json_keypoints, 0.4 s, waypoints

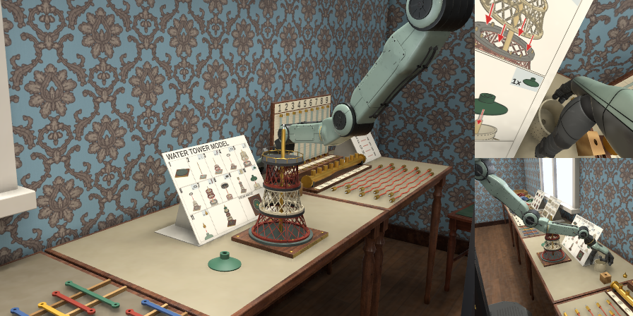R 739 -304 814, 0 0 -100, 91 -42 0, 105, tips 20 -6 149, 31 118 150, 8 119 150, -13 48 80. Base. Camera -256 1256 1348, 57 -79 -22, -81 -59 1
{"arm": {"points": [739.4, -303.7, 933.8, 682.1, -277.8, 813.9, 795.8, -330.4, 813.6], "thumb": [19.5, -5.9, 148.7], "index": [31.0, 118.2, 150.0], "middle": [7.9, 118.7, 149.9], "ring": [-13.4, 48.3, 80.3]}, "base": [0.0, 0.0, 0.000]}

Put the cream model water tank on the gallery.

{"arm": {"points": [739.1, -303.3, 934.1, 686.6, -279.7, 814.0, 791.3, -328.2, 814.1], "thumb": [19.5, -0.9, 148.7], "index": [31.0, 113.2, 150.0], "middle": [7.9, 113.7, 149.9], "ring": [-13.4, 47.5, 79.7]}}
